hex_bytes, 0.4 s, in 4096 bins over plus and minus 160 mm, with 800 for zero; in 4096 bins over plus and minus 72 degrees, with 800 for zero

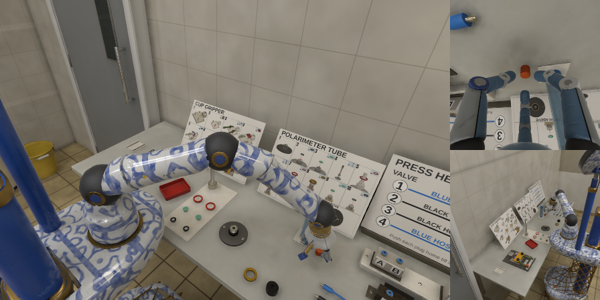R 339 775 552, 27 93 25, -24 -19 95, 37, tips 0 -27 147, 23 13 146, -23 13 146. Base. Camera 1631, 1 57 82, 100 -2 0

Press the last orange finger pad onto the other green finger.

80580F947800800800BD8800800800800800800800800800800800800
